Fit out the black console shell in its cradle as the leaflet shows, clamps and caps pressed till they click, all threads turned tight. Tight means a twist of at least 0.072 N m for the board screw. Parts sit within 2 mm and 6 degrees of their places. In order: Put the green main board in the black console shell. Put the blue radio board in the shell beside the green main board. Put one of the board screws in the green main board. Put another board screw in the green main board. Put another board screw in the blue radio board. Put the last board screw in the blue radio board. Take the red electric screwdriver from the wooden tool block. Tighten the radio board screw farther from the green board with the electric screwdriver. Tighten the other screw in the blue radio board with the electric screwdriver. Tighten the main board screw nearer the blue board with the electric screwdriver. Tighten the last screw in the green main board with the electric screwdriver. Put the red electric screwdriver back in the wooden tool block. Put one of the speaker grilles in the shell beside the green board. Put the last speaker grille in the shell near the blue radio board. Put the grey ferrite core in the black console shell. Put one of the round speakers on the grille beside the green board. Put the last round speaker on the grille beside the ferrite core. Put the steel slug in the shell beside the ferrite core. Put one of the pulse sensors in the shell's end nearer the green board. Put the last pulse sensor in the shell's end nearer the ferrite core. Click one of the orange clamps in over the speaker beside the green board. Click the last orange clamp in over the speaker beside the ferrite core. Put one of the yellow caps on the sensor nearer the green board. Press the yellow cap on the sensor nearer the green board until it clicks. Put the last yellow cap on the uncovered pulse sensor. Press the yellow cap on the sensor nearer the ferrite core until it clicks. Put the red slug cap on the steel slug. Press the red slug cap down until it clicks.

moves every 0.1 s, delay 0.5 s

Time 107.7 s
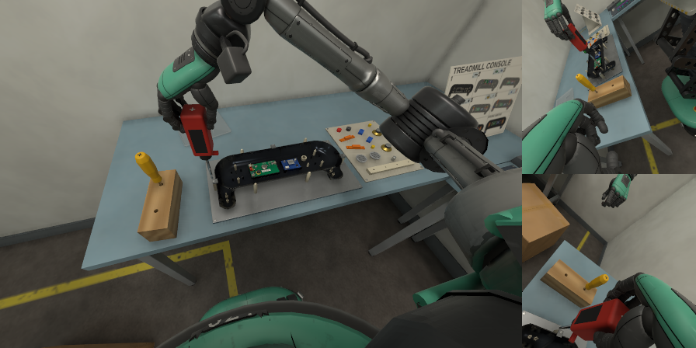C552 R478561333498599517400500491035t515521624i521572625m504572625r487569621l472568609e576550316 L373576278500600500413500451015t517475607i517432608m506457574r490459566l479461559e383517195 E485547

R545499526499502499500
R545498526499502500500
R545499526500502500500
R545499526500503499500e517493489
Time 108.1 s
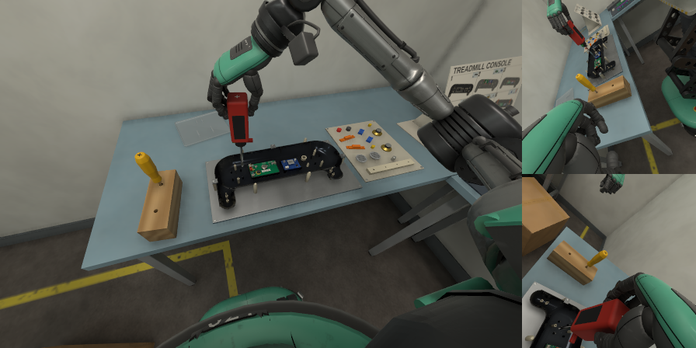C552 R496561343499599517400500493035t514521624i521571625m504572625r487570621l472568609e587550312 L373576278500600500413500451015t517475607i517432608m506457574r490459566l479461559e383517195 E485547

R545501526e515493490
R542506525500502499500
R532521519
R521533512
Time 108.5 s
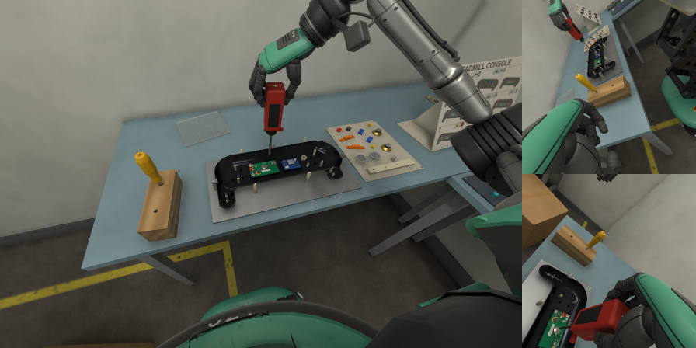C552 R518561356500599516400500497035t514521624i521571625m504572625r487570621l472568609e600549305 L373576278500600500413500451015t517475607i517432608m506457574r490459566l479461559e383517195 E485547

R510534505
R502525501
R500513499
hold
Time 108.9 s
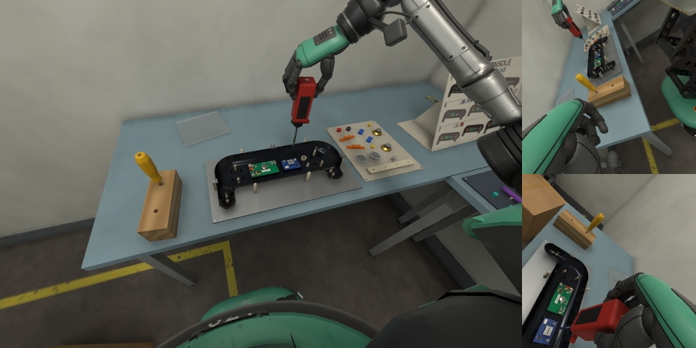C552 R536565366501599516400501500035t514521624i521571625m504572625r487570621l472568609e605549301 L373576278500600500413500451015t517475607i517432608m506457574r490459566l479461559e383517195 E485547

R500499499500501500500
Rt503541483r502494499
hold
hold
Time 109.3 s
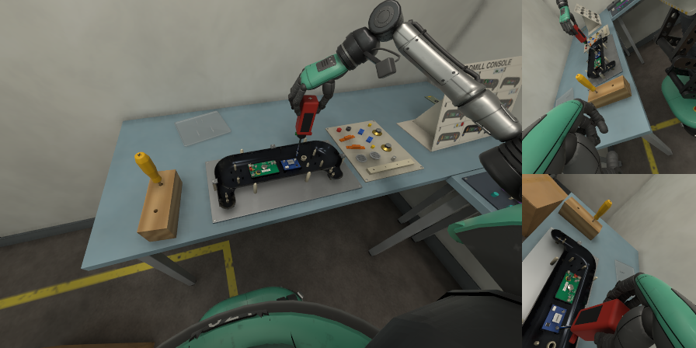C552 R538577367501599516400501500035t514521624i521571625m504572625r487570621l472568609e607551298 L373576278500600500413500451015t517475607i517432608m506457574r490459566l479461559e383517195 E485547

hold
R499498499
R499497499
hold
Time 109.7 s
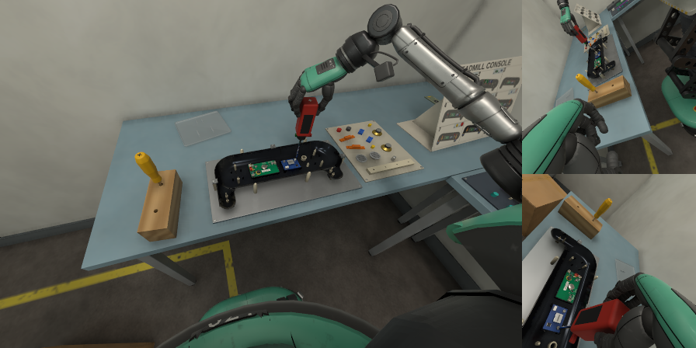C552 R539577367501599516400501500035t514521624i521571625m504572625r488570622l472568609e607552298 L373576278500600500413500451015t517475607i517432608m506457574r490459566l479461559e383517195 E485547

hold
hold
R499501501
R499502501
R499503501
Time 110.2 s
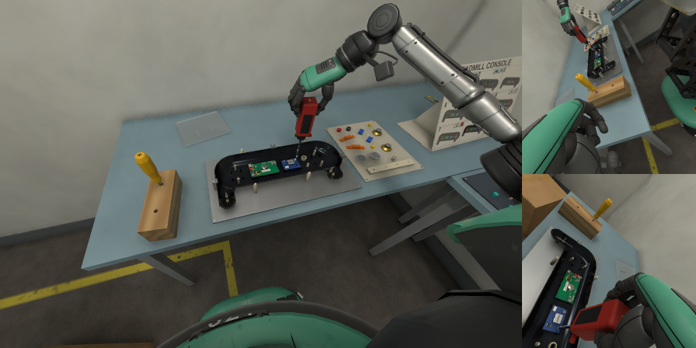C552 R538577367501599516400501500035t514521624i521571625m504572625r488570622l472568609e607552298 L373576278500600500413500451015t517475607i517432608m506457574r490459566l479461559e383517195 E485547

R500502500t504541483
R500501500
hold
hold
hold
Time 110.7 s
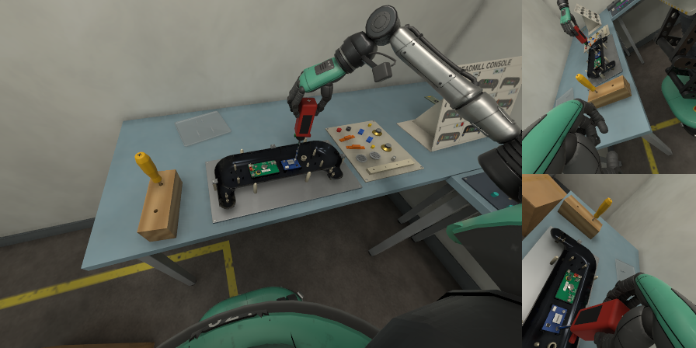C552 R538578368501599515400501500035t514521624i521571625m504572625r488570622l472568609e607552298 L373576278500600500413500451015t517475607i517432608m506457574r490459566l479461559e383517195 E485547

R500499499
hold
R501501499
R500502499
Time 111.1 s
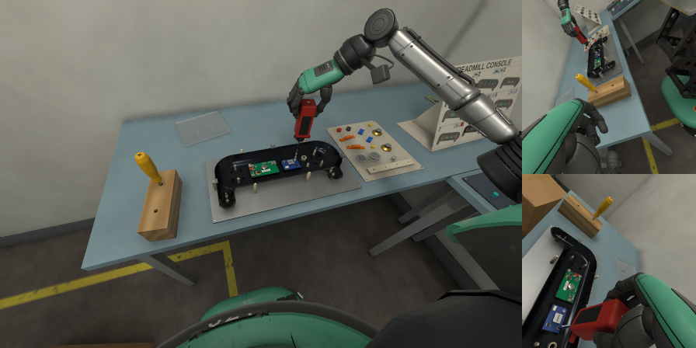C552 R538579368501599515400501500035t515521624i521571625m504572625r488570622l472568609e607552298 L373576278500600500413500451015t517475607i517432608m506457574r490459566l479461559e383517195 E485547

R500503500
R500504500
R500504499
R500505499
hold
R501506501
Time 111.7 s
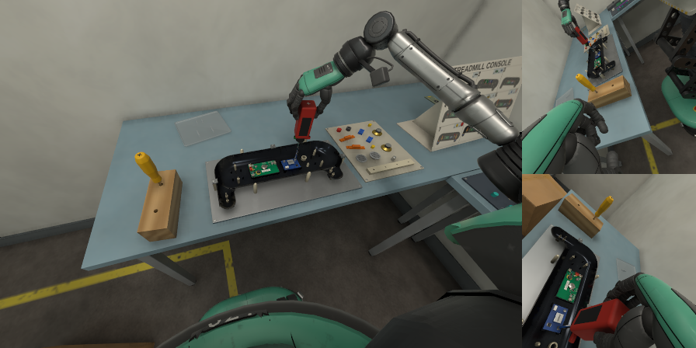C552 R538580368501599516400501501035t515521624i521571625m504572625r488570622l472568609e607553298 L373576278500600500413500451015t517475607i517432608m506457574r490459566l479461559e383517195 E485547

hold
hold
hold
hold
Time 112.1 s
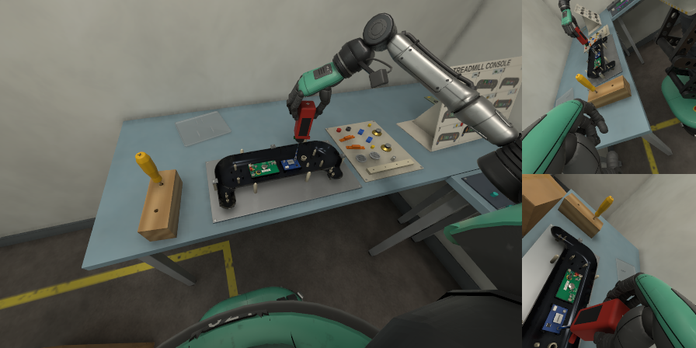C551 R538580368501599516400501501035t515521624i521571625m504572625r488570622l472568609e607553298 L373576279500600500413500451015t517475607i517432608m506457574r490459566l479461559e383517195 E485547

hold
hold
hold
R501506499
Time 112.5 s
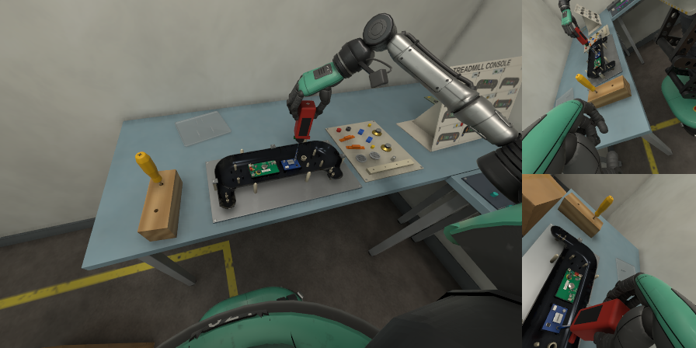C551 R538580368501599516400501501035t515521624i521571625m504572625r488570622l472568609e607553298 L373576279500600500413500451015t517475607i517432608m506457574r490459566l479461559e383517195 E485547

hold
hold
hold
hold
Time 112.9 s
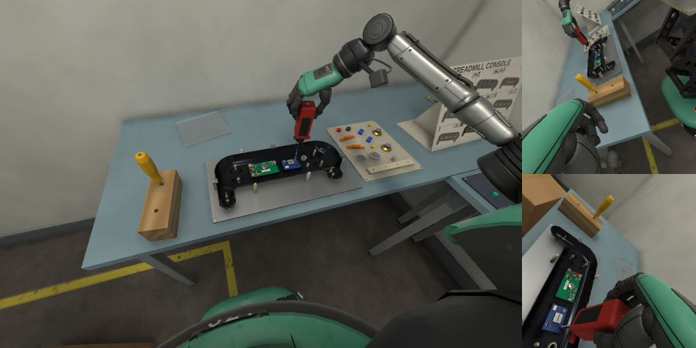C551 R538580368501599516400501501035t515521624i521571625m504572625r488570622l472568609e607553298 L373576279500600500413500451015t517475607i517432608m506457574r490459566l479461559e383517195 E485547

hold
R500506500
hold
R501506500
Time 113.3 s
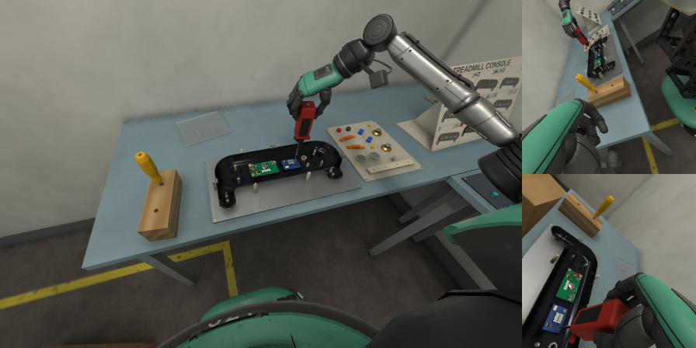C551 R538580368501599516400501501035t515521624i521571625m504572625r488570622l472568609e607553298 L373576279500600500413500451015t517475607i517432608m506457574r490459566l479461559e383517195 E485547

hold
hold
hold
R501506500
